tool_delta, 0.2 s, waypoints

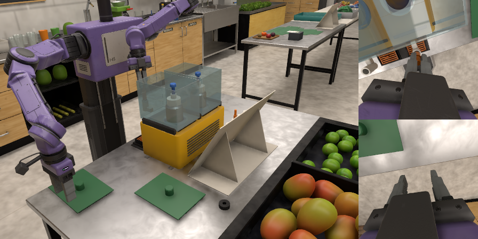R -370 572 681, 0 100 0, 77 -1 -63, 54. L -177 432 1207, 11 95 -28, -93 0 -37, 10. Base. Camera 718, -2 45 89, 100 4 0

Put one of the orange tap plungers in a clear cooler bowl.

L498500508500500500490 B500500500
